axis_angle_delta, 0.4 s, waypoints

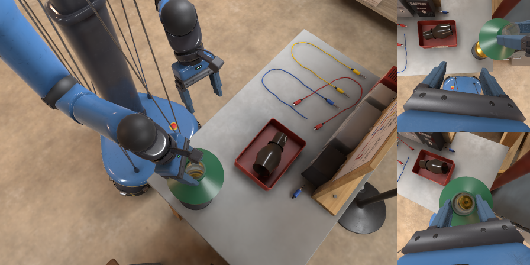R 513 -74 259, 39 31 -87, 63 -78 0, 55. L 398 65 308, 44 -6 -90, -13 -99 0, 79. Base. Camera 673 -204 967, -29 27 -92, 67 74 0

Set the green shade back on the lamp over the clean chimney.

right position: 0.0 0.1 -1.6; rotation: 0.16 -0.98 -0.14 0.1; gripper: 7.4
left position: 0.0 0.0 0.0
base: 0.0 0.0 0.0
